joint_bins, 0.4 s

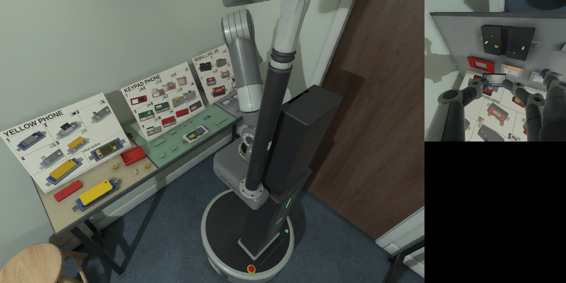R joints -8 23 -57 124 -109 -23 -6, 481 -390 118, 40 -37 -84, 4 92 -39, 28, tips 0 -26 176, 30 101 173, 0 26 178, -30 100 173. Torso joints 661. Base. Camera -309 568 859, 53 -46 -72, -65 -76 0

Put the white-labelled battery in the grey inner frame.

79 90 111 164 96 163 148 22 128 128 128 128 128 128 128 128 128 128 128 128 129 128 128 128
